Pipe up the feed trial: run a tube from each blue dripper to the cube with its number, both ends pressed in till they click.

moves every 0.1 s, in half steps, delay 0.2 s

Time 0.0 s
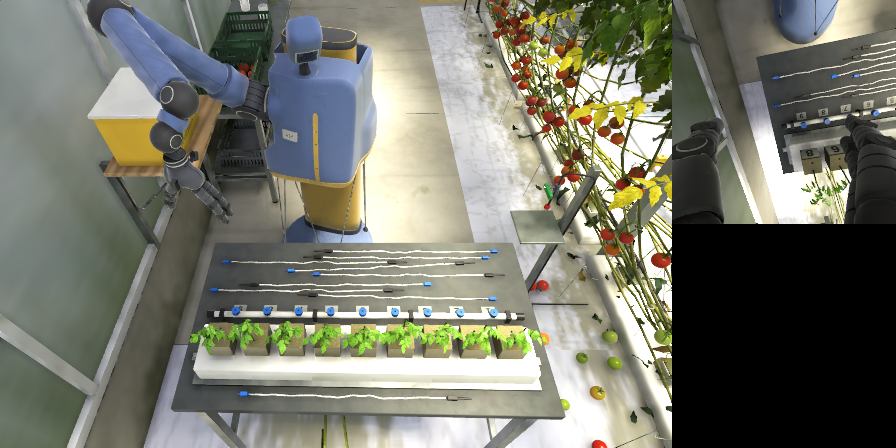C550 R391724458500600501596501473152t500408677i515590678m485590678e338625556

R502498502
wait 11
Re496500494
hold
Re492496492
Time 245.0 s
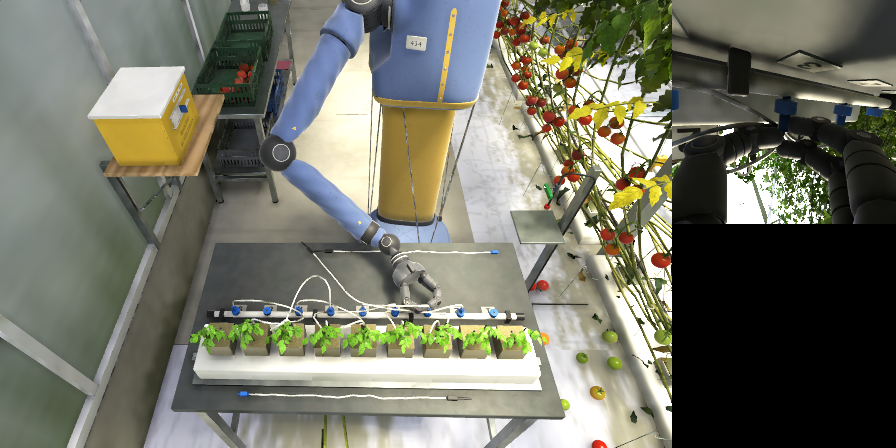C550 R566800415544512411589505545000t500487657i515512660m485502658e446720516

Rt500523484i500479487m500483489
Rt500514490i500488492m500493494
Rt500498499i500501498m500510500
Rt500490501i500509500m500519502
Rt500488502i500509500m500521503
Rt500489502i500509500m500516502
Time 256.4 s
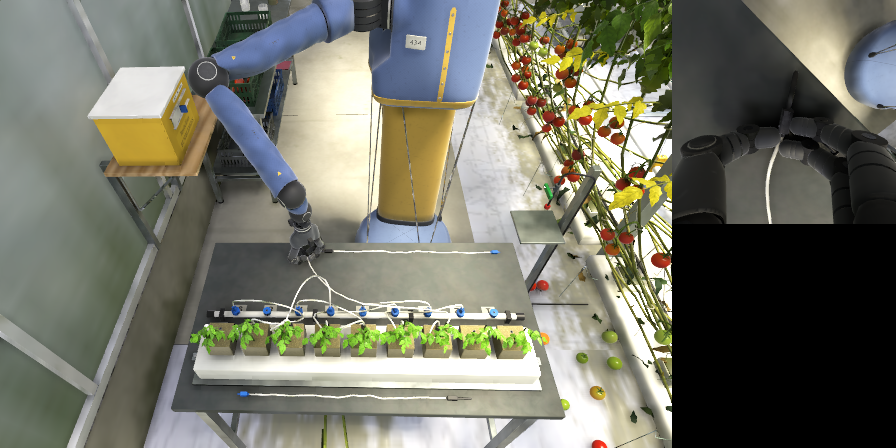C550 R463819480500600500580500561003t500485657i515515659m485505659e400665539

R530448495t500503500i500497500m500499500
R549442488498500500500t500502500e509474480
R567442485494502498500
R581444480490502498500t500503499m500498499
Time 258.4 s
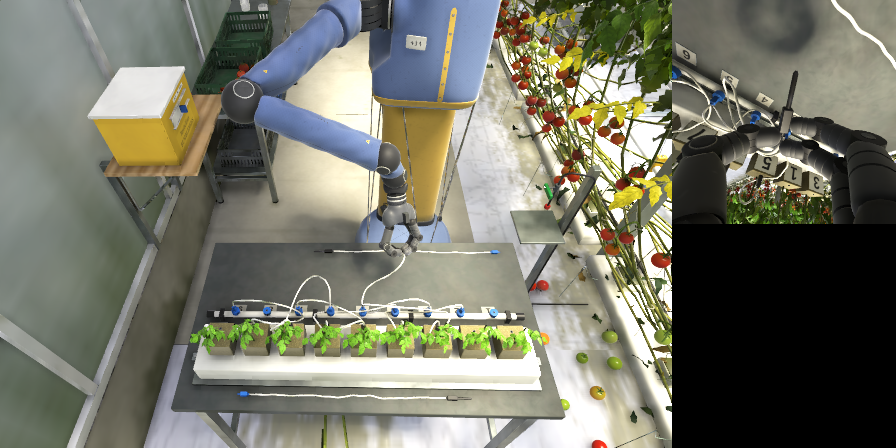C550 R548778453513585449588514546003t500485659i515515660m485505660e434663502

R594470455478502491500i500494497e560518469
R590470452478504493500t500506497e562522469
R589470450480504493500m500496498e558520471
R587472448480502491500e553514477
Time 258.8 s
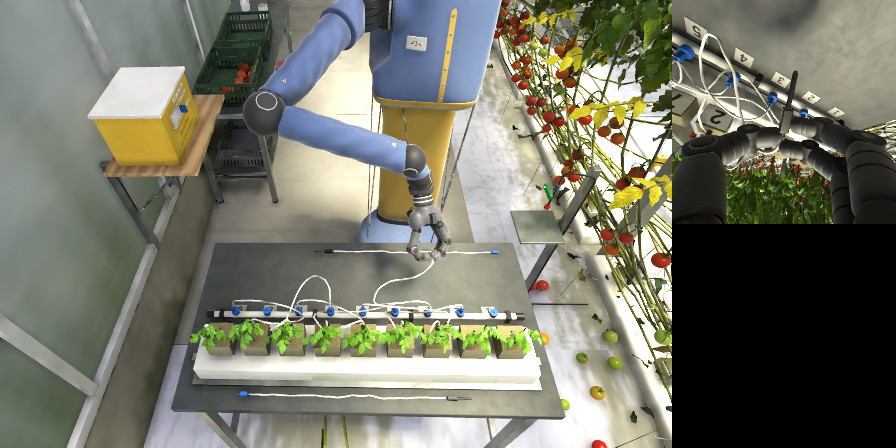C550 R569772443516576437590515542002t500485658i515515660m485504659e449666492

R585470444478502491500e553506477
R581470440478502491500e555498477
R577470436480502491500e555486475
R574470430480502491500e561476475
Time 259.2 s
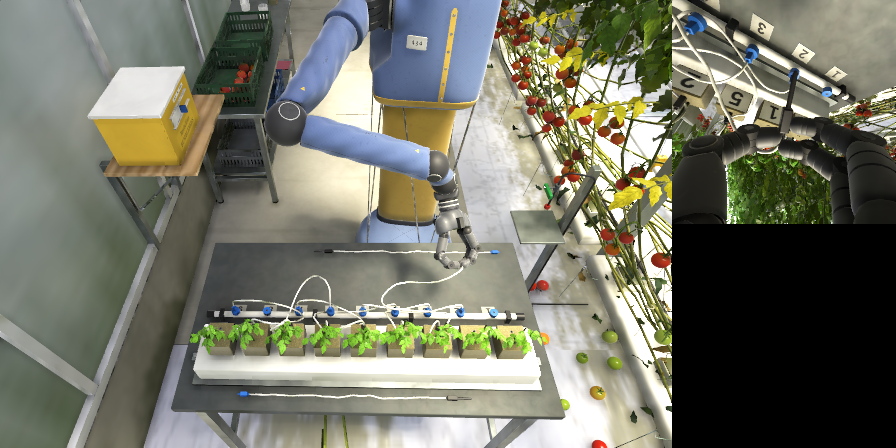C550 R588766430519565426592515537002t500485658i515515660m485504659e464670486

R570470427478502491500e565464473
R566474423478502491500e571460473
R560478419480500491500e573456476
R554482415482500491500e575458478
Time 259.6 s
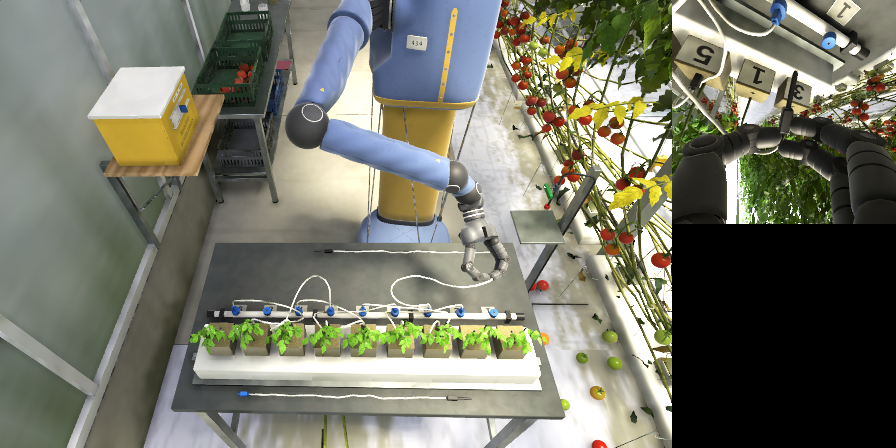C550 R605760415520552417594514532002t500485658i515515660m485504659e478667480

R546488412484500493500e575474484
R536500420490500496500e561492489
R523510433494500498500e548500492
R512514451
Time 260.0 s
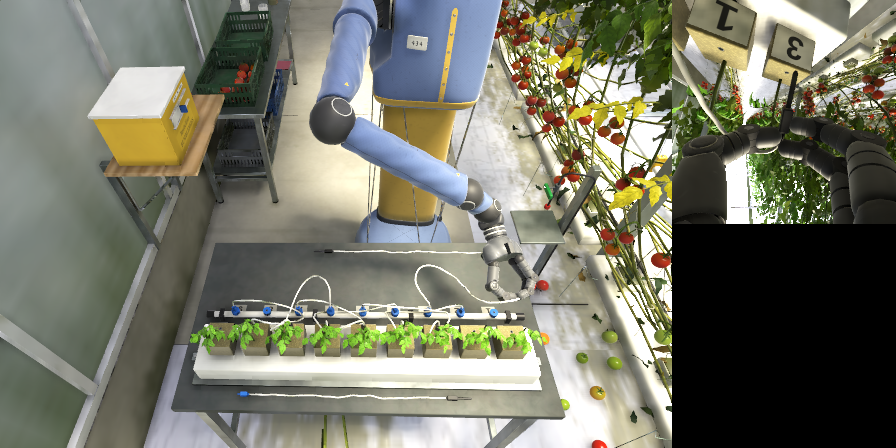C550 R617756395522540411595512529002t500485658i515515660m485504659e495660475

R506520462498498500500
R503522478
R500520490
R500512496i500494498
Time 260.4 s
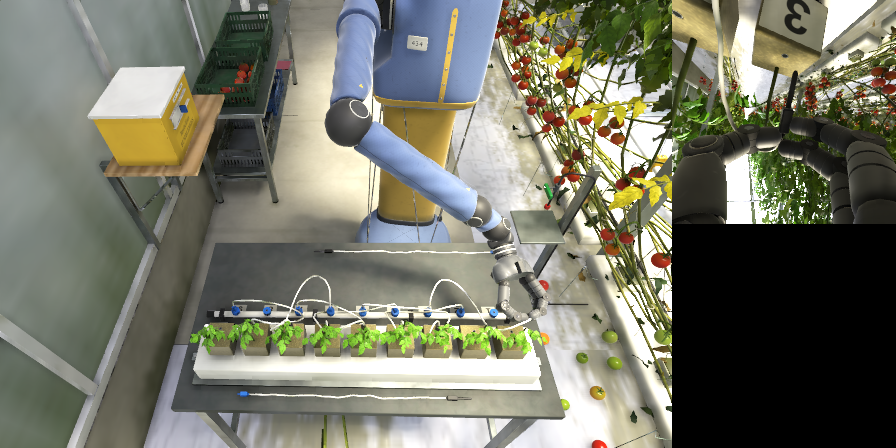C550 R621760383523537410595512529002t500485658i515515660m485504659e503661474

Rt500503498i500496498m500498499
Rt500503499i500496499m500499500
hold
R502498502
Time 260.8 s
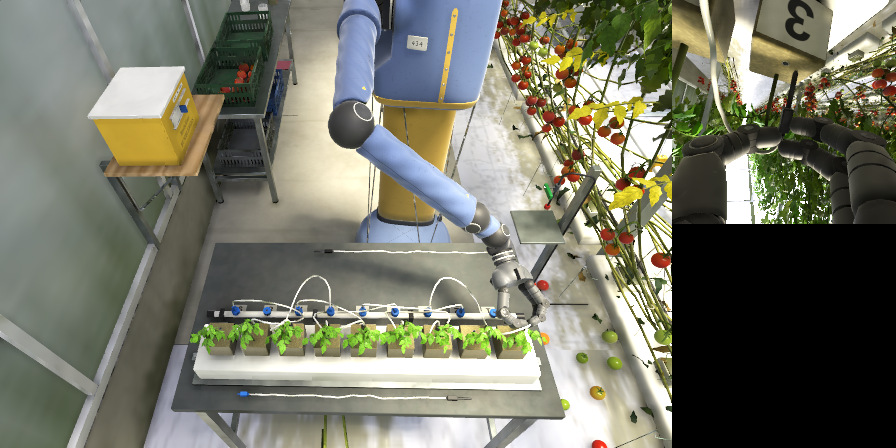C550 R621763381523537410595512529002t500485658i515515660m485504659e505663474

hold
hold
R492500500486500499500
R484502499474498497500
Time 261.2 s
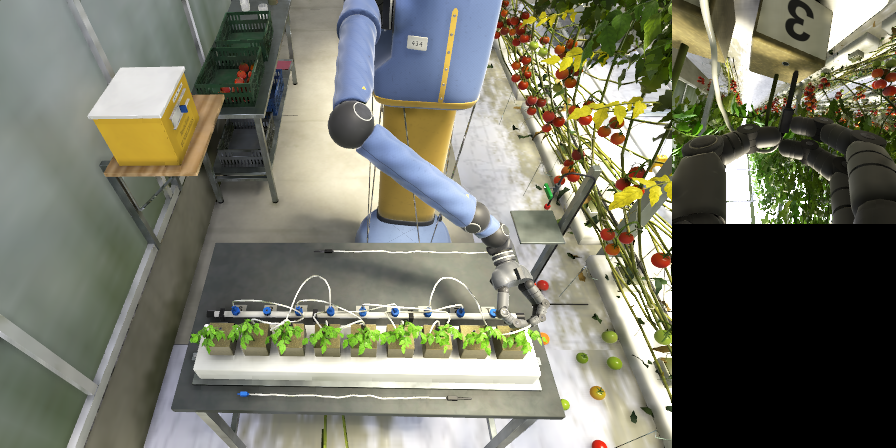C550 R621763381523537410595512529003t500485659i515515661m485504660e504663474

R488502503476498497500t500504498i500495498m500497499
R496500506484500497500t500505498m500497498e532502498
R500506508490502498500t500504498i500496498e518520501
R500510508492500498500e512528501
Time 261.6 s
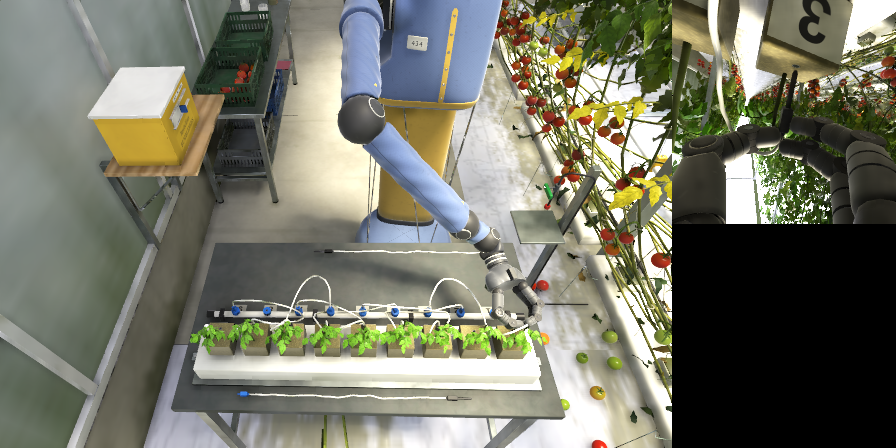C550 R619763381525524406595514528002t500485659i515515661m485505660e511659473

R500506508492500496500m500498499e512526501
R500504508492502492500e516524501
R502502508493502490500e514524503
R500504508493502490500e512530503
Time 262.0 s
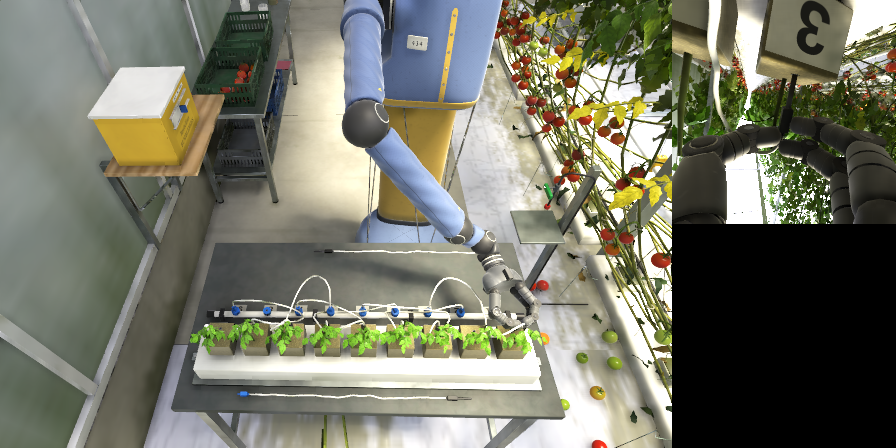C550 R618765382524517405596512527002t500485659i515515661m485504660e513662473

hold
R502502504498500498500t500504498i500495498m500497498
Rt500505498m500496498
Rt500504498m500497498
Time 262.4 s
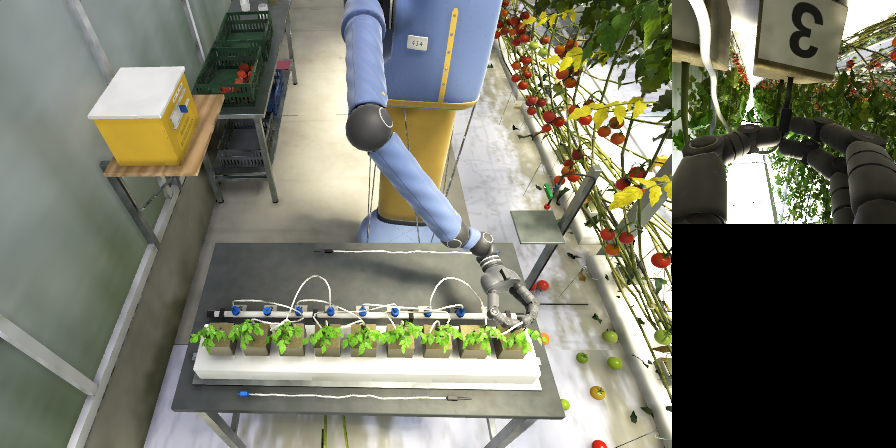C550 R617766383524512404596507525002t500485659i515515661m485505660e516665474

R504500502498500500500t500507497i500494497m500495497
R504502506492500498500t500513492i500488494m500490494
R504506510488500497500t500521486i500482489m500484489e538520502
R504514510488500497500t500525482i500477486m500480486e518558507
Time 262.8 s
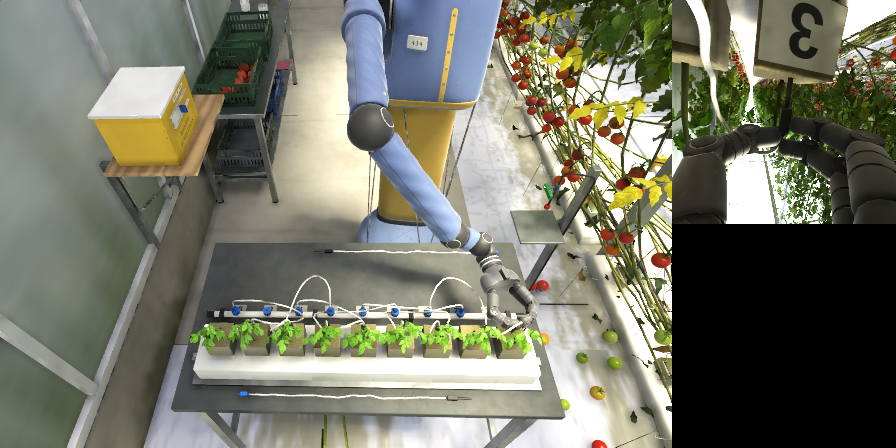C550 R617766383524511404597507525001t500486659i515515661m485504660e517665474

R500522510488500497500m500481486e497586514
R496534508e489588515
R500540504e493578516
R502540502e491572518
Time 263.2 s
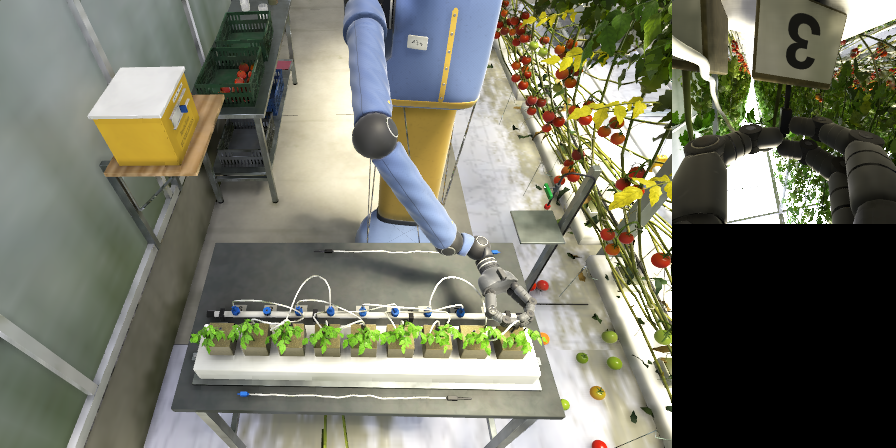C550 R617768385524503403597507524000t500487658i515514660m485503659e520674475

R504550504e493574520
R504554502e497570520
R504538502e499554516
R504538502e501548514
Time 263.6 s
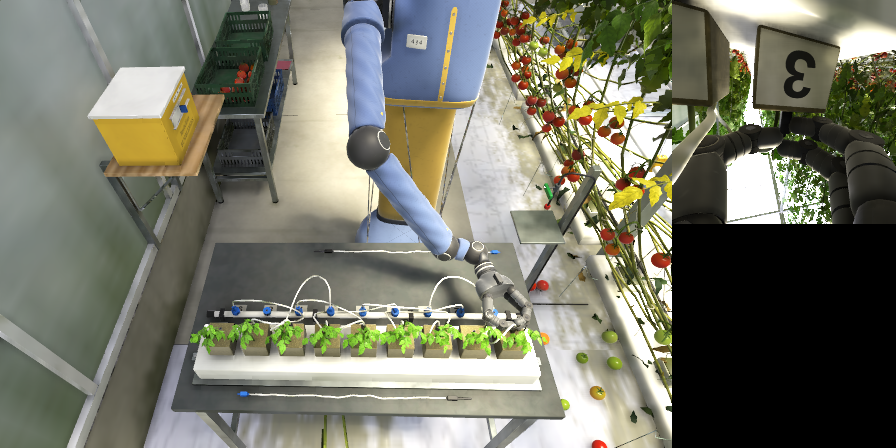C550 R617774385524502403597506524000t500487657i515514660m485503659e516687478

R504536502e503542512
R504520502e491534512
R504506502e484528509
R504504502e494518506
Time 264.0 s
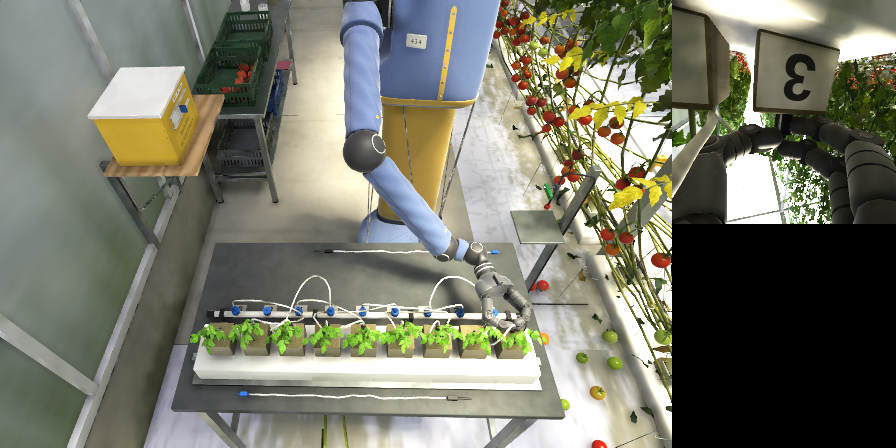C550 R617774385524502403597506524000t500487657i515514660m485503659e514692480

R504504502e504512504
hold
hold
R504504502m500482487
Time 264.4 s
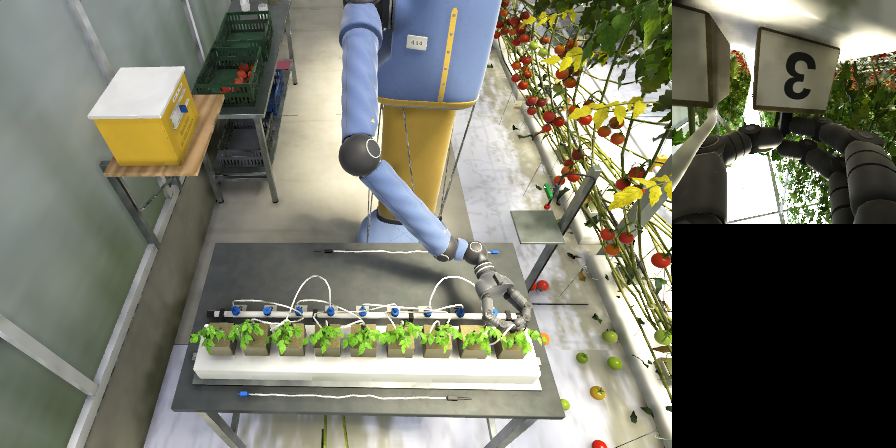C550 R617773385525503403597507525000t500487657i515514660m485503659e511695481

Rt500517489i500484490m500490492
Rt500502497i500497496m500506498
Rt500491501i500506499m500518501
Rt500489502i500507500m500520502
Rt500489502i500507500m500518502
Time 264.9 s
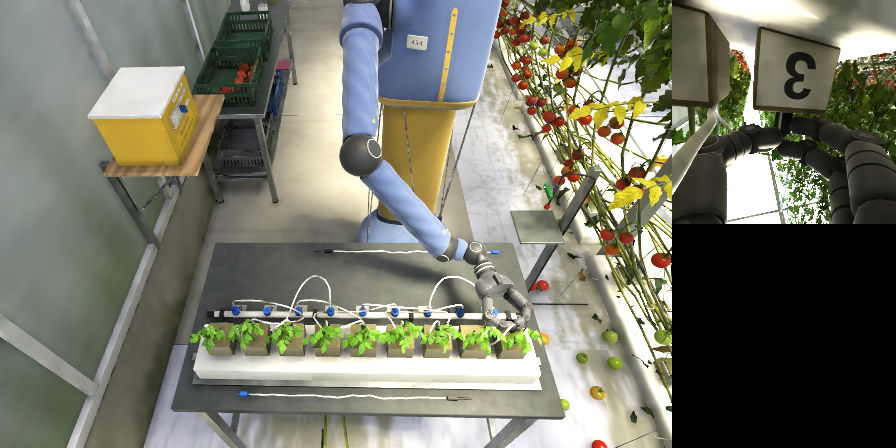C550 R617773385525502403597507525000t500487657i515515660m485503658e511695481

R502498502498500500500t500494501m500507501
Rt500499500i500501500m500501500
R502496502
R502496502t500502500e496512504
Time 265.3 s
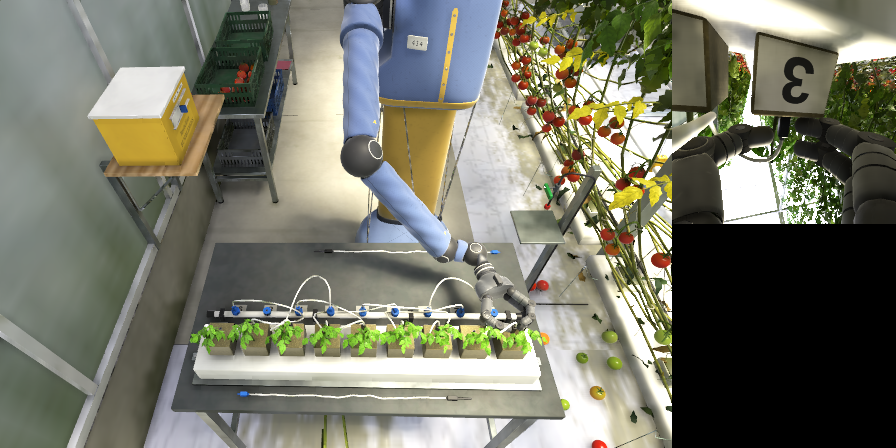C550 R617774385525502403597507525025t500475659i515522660m485524660e512695481

R500496506e488518507
R497496514e482520509
R499494520e482518509
R499494530e481524511
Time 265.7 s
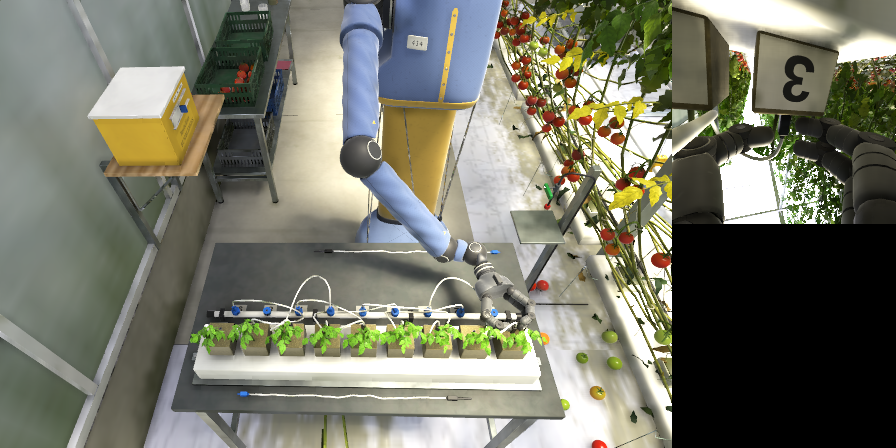C550 R617774386525502403597507525023t500477659i515522660m485522660e510696481

R498494538500500500500e473532515
R496494546504496494500e453542522
R495494552509494486500t500503500i500497500m500497500e434548529
R496496550515490481500t500503498i500497499m500497499e429532527
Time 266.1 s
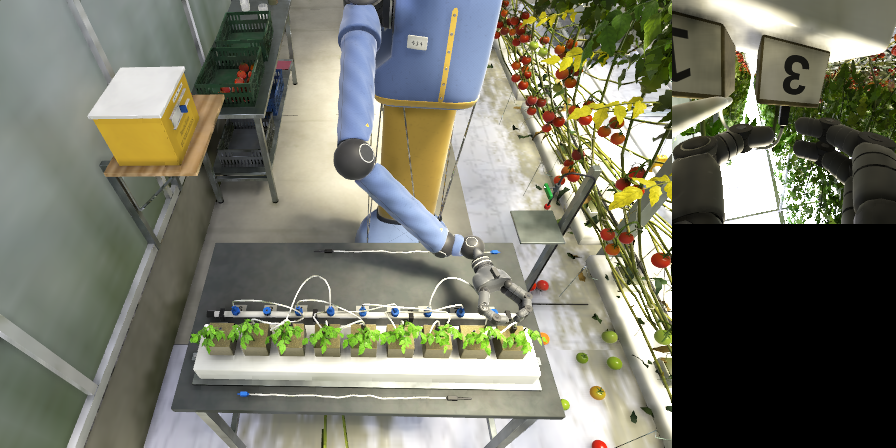C550 R616773392525502403597507525022t500477659i515522660m485522660e505701483

R500496544519488477500t500502500i500498500m500497500e429510519
R502496536521488475500t500504498i500496499m500496499e433498515
R502500532523488475500t500500501i500500501m500499501e433498517
R503498530525488475500t500503498i500497499m500497499e433496517
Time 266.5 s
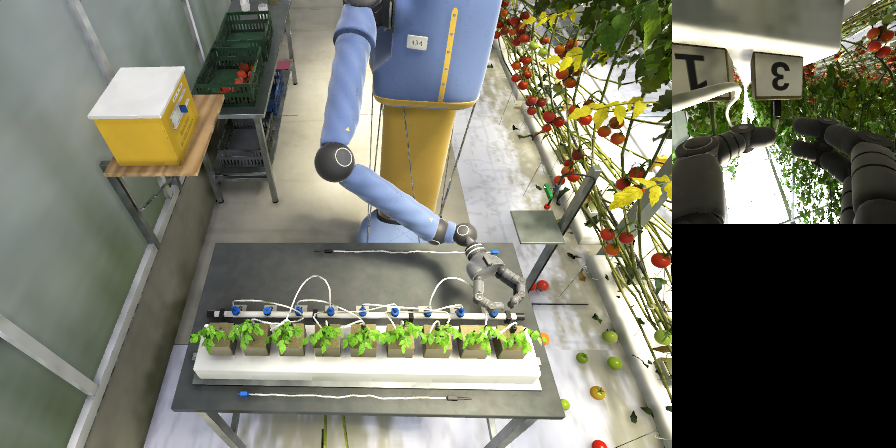C550 R615772402531510406595491531017t500480658i515519659m485520659e490706488

R502500532527490477500t500498501i500501501m500501501e435498519
R504500534529492479500e441500521
R504500534531494480500e445500521
R504502534531494482500e449502522
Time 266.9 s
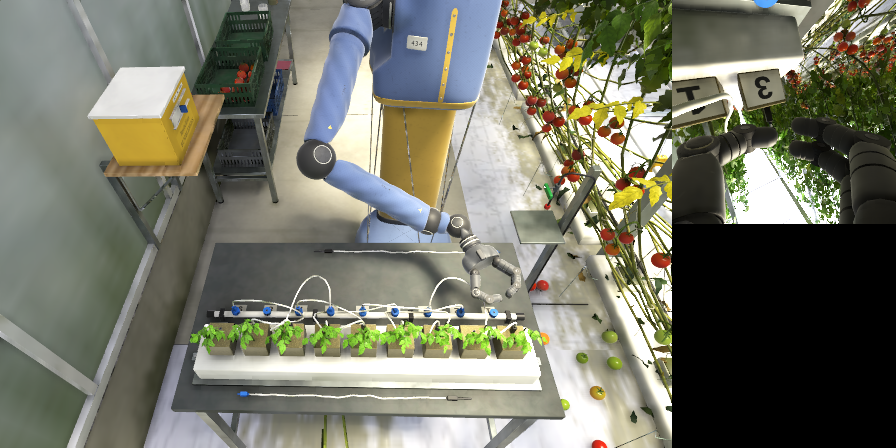C550 R615772409541521411588467533013t500481657i515518659m485517659e477706492

R506504536531496482500e455506522
R506504536533498484500e463508520
R508504536535500486500e467508520
R510504539535502486500e477512517
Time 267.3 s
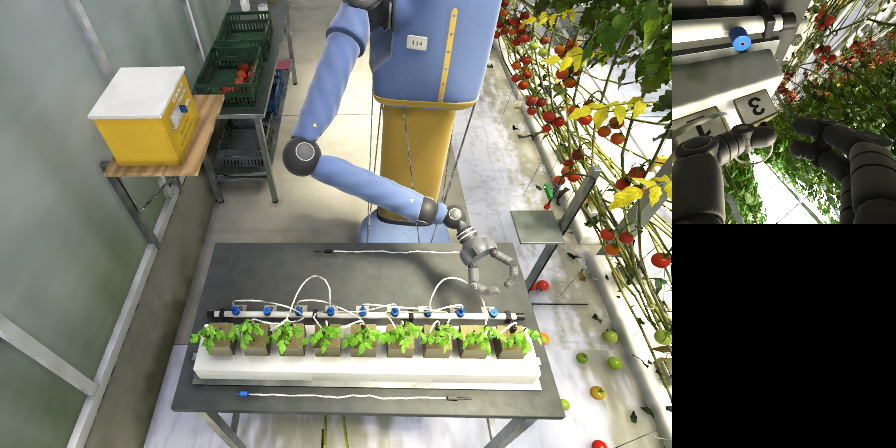C550 R616773417548534419581447526017t500479658i515519660m485518660e467708497

R510504541535504488500e483514515
R510504541535506490500e491516514
R512504541534508492500e502518510
R514508543534510494500e512522507
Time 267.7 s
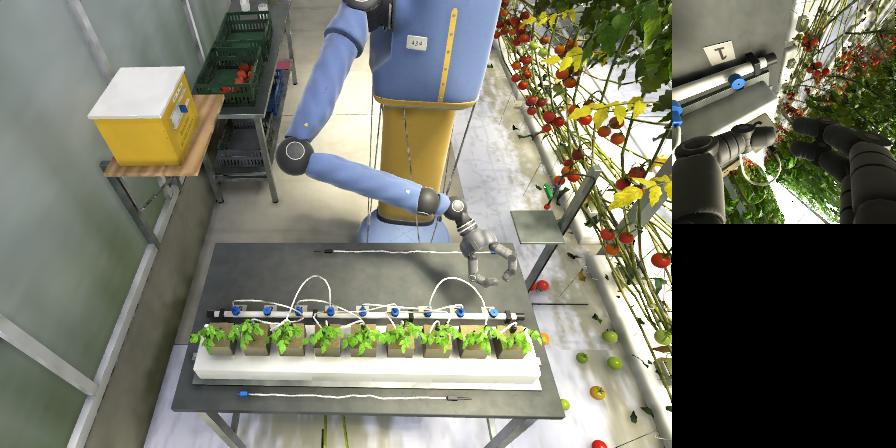C550 R618775426551548428574434508017t500479658i515519660m485519660e462711501

R516506543534512496500e522526505
R516508545534516498500e532528502
R516508545532518498500e542528498
R516508547532518500500e550528494
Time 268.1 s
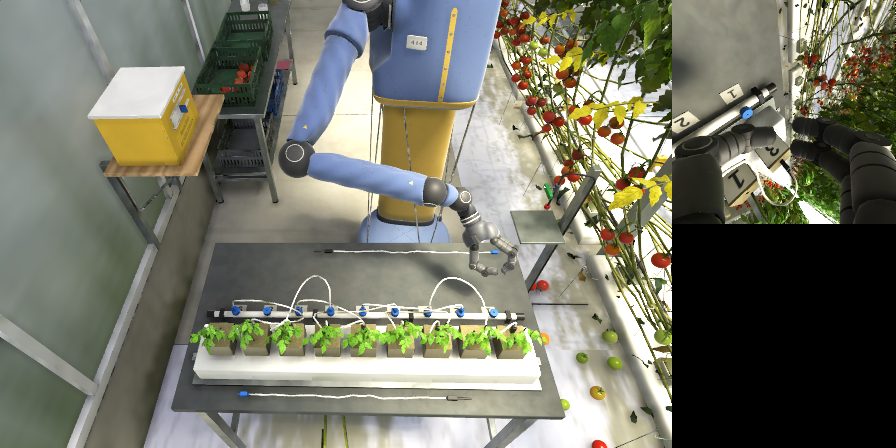C550 R620777435549562439570430485017t500479658i515519660m485519660e464716503

R516508547532520504500e563524489
R518508547532522506500e575522486
R520508545530524505500e581516482
R518508545528524507500e585506478
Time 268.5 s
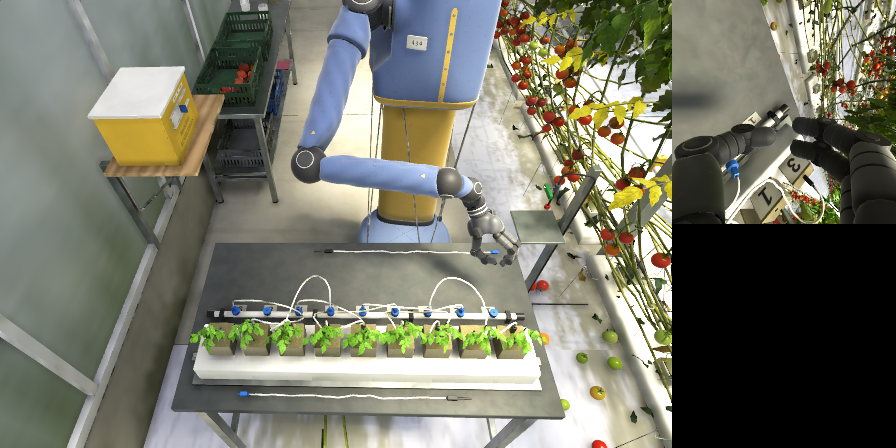C550 R622779445542575449565436459017t500479658i515519660m485519660e474722502

R520508547528524509500e584478462
R520508547526526509500e579440444
R518510545525526511500e575416436
R518510545525526511500e575410440
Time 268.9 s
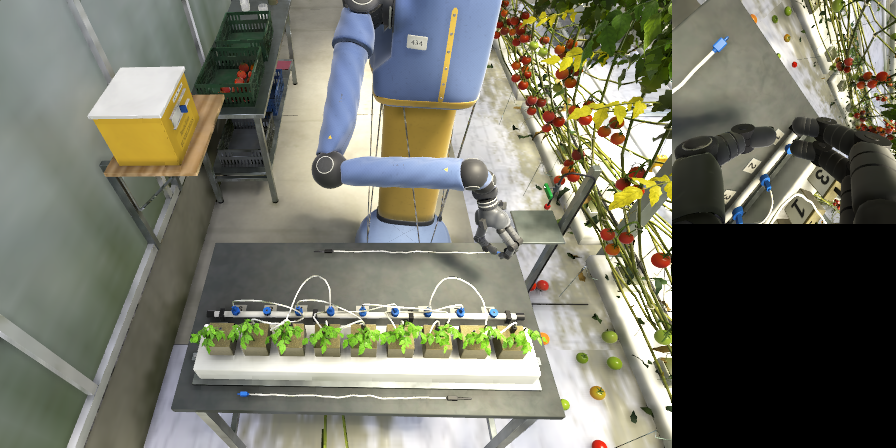C550 R625782456531586460558449436017t500479658i515519660m485519660e490723497

R520510545525528511500e575412448
R520510545525528511500e574418458
R518512543523526511500e570422465
R518516543523526511500e566426471
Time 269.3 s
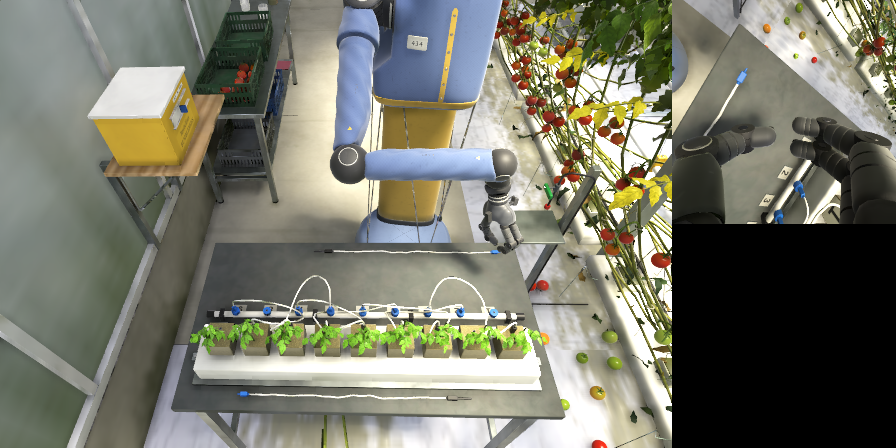C550 R628785466518594471545466417017t500479658i515519660m485519660e505705485

R516518541526526509500e561434477
R516524541526528509500e557448485
R512534539524526507500e548470492
R511546531518520505500e530520507
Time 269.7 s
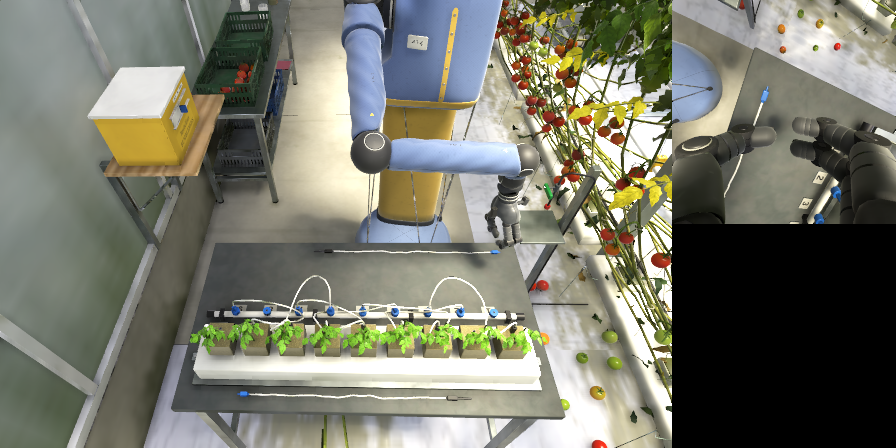C550 R631789476506599486528485405017t500479658i515519660m485519660e520689479

R507554520512512503500e515552517
R503550512506506500500e510526508
R502538504e510496498
R500518500e506488496
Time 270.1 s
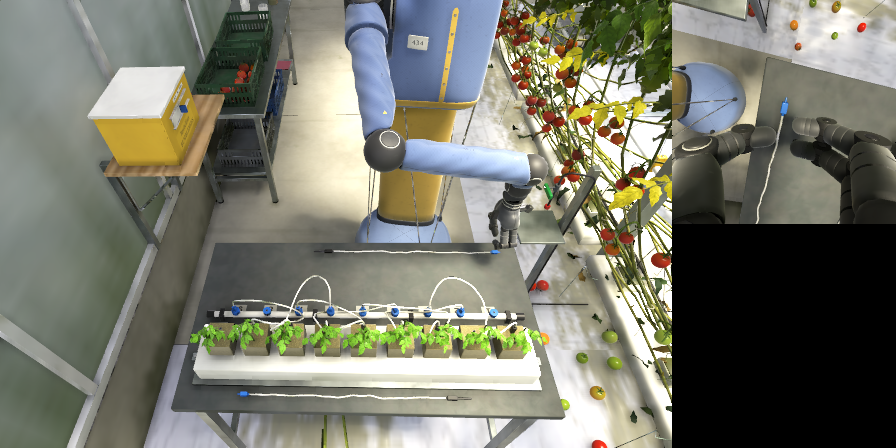C550 R633799482500600500513500401017t500479658i515519660m485519660e528691480

R500504502500500500500e500498500
hold
hold
hold
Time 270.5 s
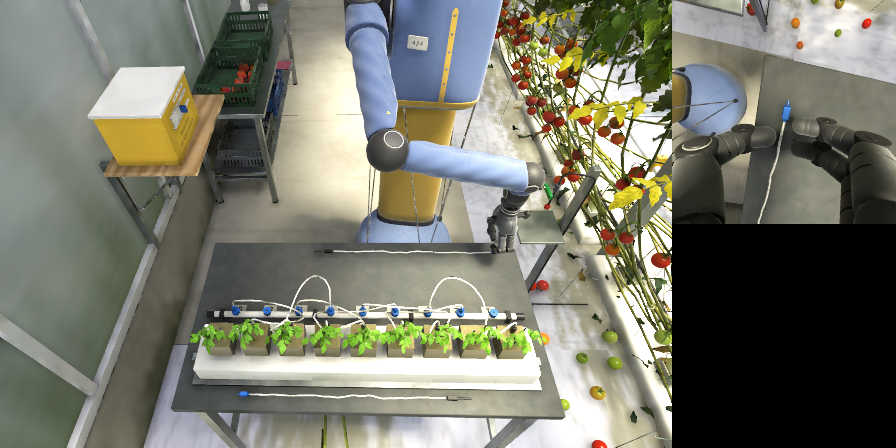C550 R633805483500600500512500401017t500479658i515519660m485519660e529690479

hold
hold
R498520500500508500500e489550515
R496542498500514500500e482600535
R494548498500516500500e484610543
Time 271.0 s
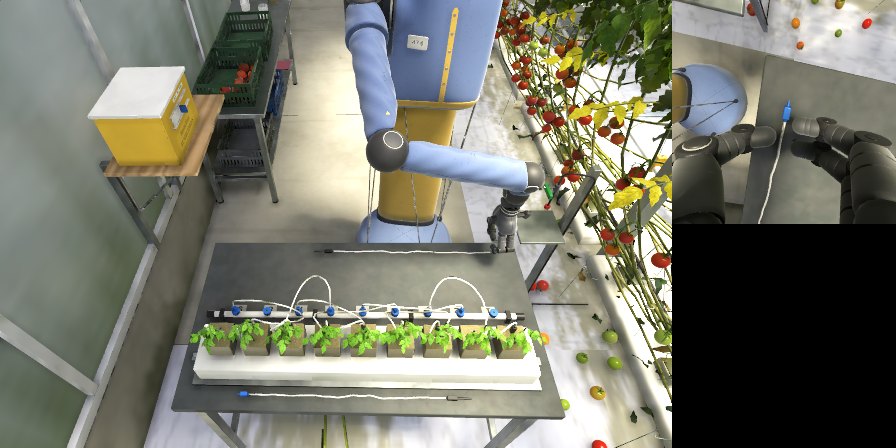C550 R633805482500600500511500401017t500479658i515519660m485519660e529690479

R494540500498514500500e490588540
R496534502498508502500e497546522
R498526502498504502500e502508504
R500520502e502490496
